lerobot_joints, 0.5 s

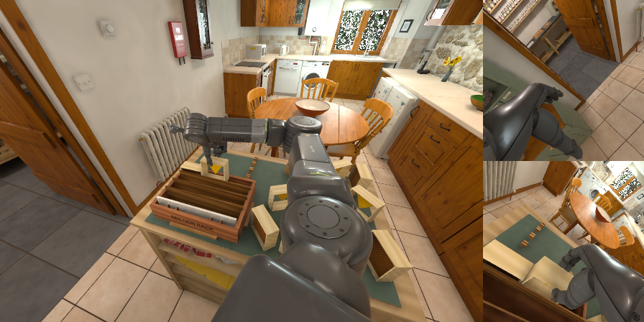R joints 78 72 -77 104 50 -102 102, 439 -487 192, 0 -1 -100, 26 -97 1, 41, tips 15 19 124, 24 75 125, 6 75 125, -10 40 59, -20 38 57. L joints -15 128 36 76 118 -76 9, 458 428 531, 0 0 -100, -100 0 0, 96, tips 15 12 123, 21 -106 124, 4 -106 125, -13 -107 122, -28 -104 102. Torso joints 368. Base. Head -57 38. Camera 39 -73 623, 42 -66 -62, -84 -54 0
{"right_j1.pos": 77.5, "right_j2.pos": 72.0, "right_j3.pos": -76.8, "right_j4.pos": 104.1, "right_j5.pos": 49.9, "right_j6.pos": -101.6, "right_j7.pos": 101.9, "right_grip.pos": 43, "right_thumb_x.pos": 15.3, "right_thumb_y.pos": 18.8, "right_thumb_z.pos": 124.1, "right_index_x.pos": 23.5, "right_index_y.pos": 74.6, "right_index_z.pos": 125.1, "right_middle_x.pos": 6.2, "right_middle_y.pos": 74.7, "right_middle_z.pos": 125.1, "right_ring_x.pos": -9.7, "right_ring_y.pos": 40.1, "right_ring_z.pos": 59.0, "right_little_x.pos": -20.1, "right_little_y.pos": 37.9, "right_little_z.pos": 56.6, "left_j1.pos": -14.5, "left_j2.pos": 128.0, "left_j3.pos": 36.2, "left_j4.pos": 75.5, "left_j5.pos": 118.2, "left_j6.pos": -76.3, "left_j7.pos": 9.3, "left_grip.pos": 100, "left_thumb_x.pos": 15.0, "left_thumb_y.pos": 12.0, "left_thumb_z.pos": 123.1, "left_index_x.pos": 21.1, "left_index_y.pos": -105.7, "left_index_z.pos": 124.2, "left_middle_x.pos": 4.0, "left_middle_y.pos": -106.2, "left_middle_z.pos": 125.3, "left_ring_x.pos": -12.6, "left_ring_y.pos": -106.9, "left_ring_z.pos": 121.5, "left_little_x.pos": -28.1, "left_little_y.pos": -104.4, "left_little_z.pos": 102.2, "t1.pos": 367.9, "forward.pos": 0.0, "left.pos": 0.0, "turn_left.pos": 0.0, "pan.pos": -57.2, "tilt.pos": 37.9}

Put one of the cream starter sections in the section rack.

{"right_j1.pos": 71.5, "right_j2.pos": 70.9, "right_j3.pos": -78.8, "right_j4.pos": 102.2, "right_j5.pos": 46.7, "right_j6.pos": -95.7, "right_j7.pos": 105.7, "right_grip.pos": 27, "right_thumb_x.pos": 16.4, "right_thumb_y.pos": 36.4, "right_thumb_z.pos": 120.3, "right_index_x.pos": 22.6, "right_index_y.pos": 64.8, "right_index_z.pos": 123.4, "right_middle_x.pos": 6.4, "right_middle_y.pos": 66.0, "right_middle_z.pos": 122.2, "right_ring_x.pos": -9.9, "right_ring_y.pos": 40.2, "right_ring_z.pos": 58.3, "right_little_x.pos": -19.3, "right_little_y.pos": 37.9, "right_little_z.pos": 57.1, "left_j1.pos": -14.5, "left_j2.pos": 128.0, "left_j3.pos": 36.2, "left_j4.pos": 75.5, "left_j5.pos": 118.2, "left_j6.pos": -76.3, "left_j7.pos": 9.3, "left_grip.pos": 100, "left_thumb_x.pos": 15.0, "left_thumb_y.pos": 12.0, "left_thumb_z.pos": 123.1, "left_index_x.pos": 21.1, "left_index_y.pos": -105.7, "left_index_z.pos": 124.2, "left_middle_x.pos": 4.0, "left_middle_y.pos": -106.2, "left_middle_z.pos": 125.3, "left_ring_x.pos": -12.6, "left_ring_y.pos": -106.9, "left_ring_z.pos": 121.5, "left_little_x.pos": -28.2, "left_little_y.pos": -104.4, "left_little_z.pos": 102.2, "t1.pos": 367.9, "forward.pos": 0.1, "left.pos": 0.0, "turn_left.pos": 0.0, "pan.pos": -57.2, "tilt.pos": 37.9}
